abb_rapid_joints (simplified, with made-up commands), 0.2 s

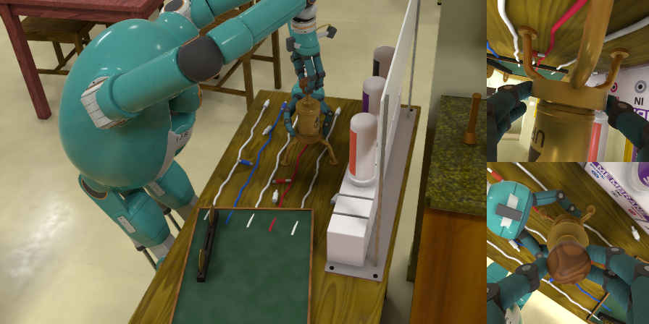R joints 142 39 -87 77 -60 93 -69, 494 17 234, 2 2 -100, 73 -69 0, 33, tips 0 -26 144, 12 25 146, -12 24 146. L joints -57 145 67 111 29 10 -17, 495 20 84, 27 -85 -45, 92 36 -13, 71, tips 0 42 147, 12 -40 149, -12 -51 147. Torso joints 408. Base. Camera 901 -1251 1046, -34 71 -62, 93 37 -9
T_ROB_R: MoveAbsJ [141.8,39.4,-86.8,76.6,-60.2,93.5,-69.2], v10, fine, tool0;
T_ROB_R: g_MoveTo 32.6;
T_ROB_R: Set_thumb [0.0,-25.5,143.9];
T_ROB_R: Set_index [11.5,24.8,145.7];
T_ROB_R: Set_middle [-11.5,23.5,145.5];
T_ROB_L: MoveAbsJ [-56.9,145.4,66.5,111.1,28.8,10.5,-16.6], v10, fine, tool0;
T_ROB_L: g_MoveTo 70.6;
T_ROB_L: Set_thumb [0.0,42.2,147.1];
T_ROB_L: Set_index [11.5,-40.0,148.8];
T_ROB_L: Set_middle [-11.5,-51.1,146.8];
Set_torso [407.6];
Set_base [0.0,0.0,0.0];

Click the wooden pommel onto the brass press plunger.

T_ROB_R: MoveAbsJ [140.8,39.1,-87.5,77.1,-60.7,92.7,-69.2], v50, fine, tool0;
T_ROB_R: g_MoveTo 18.0;
T_ROB_R: Set_thumb [0.0,6.1,129.7];
T_ROB_R: Set_index [11.5,-1.3,136.2];
T_ROB_R: Set_middle [-11.5,-2.7,135.3];
T_ROB_L: MoveAbsJ [-56.5,145.5,66.3,110.7,28.7,10.8,-16.4], v10, fine, tool0;
T_ROB_L: g_MoveTo 55.7;
T_ROB_L: Set_thumb [0.0,25.7,145.1];
T_ROB_L: Set_index [11.5,-16.2,145.0];
T_ROB_L: Set_middle [-11.5,-50.7,146.8];
Set_torso [406.7];
Set_base [0.0,-0.1,0.0];
